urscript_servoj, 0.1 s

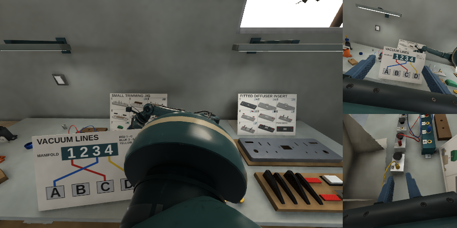R joints -42 60 43 97 101 -55 132, 392 -531 132, 67 30 -68, 40 -91 0, 28. L joints 25 25 7 131 -83 76 -22, 383 111 400, 28 -96 -7, -96 -28 -3, 110. Torso joints 474. Base. Head -79 32. Camera 46 -88 574, 16 -84 -52, -98 -18 0
servoj([-0.7263, 1.0449, 0.7503, 1.6924, 1.7589, -0.9528, 2.2989]) # right
rq_move(189) # right
servoj([0.4315, 0.4379, 0.1194, 2.2950, -1.4560, 1.3247, -0.3845]) # left
rq_move(0) # left
set_torso([0.474])
set_base([0.000, 0.000, 0.0000])
set_head([-1.3874, 0.5499])

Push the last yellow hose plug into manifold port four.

servoj([-0.8438, 0.9656, 0.9666, 1.7550, 1.7330, -1.1177, 2.3078]) # right
servoj([0.4318, 0.4383, 0.1194, 2.2959, -1.4567, 1.3248, -0.3832]) # left
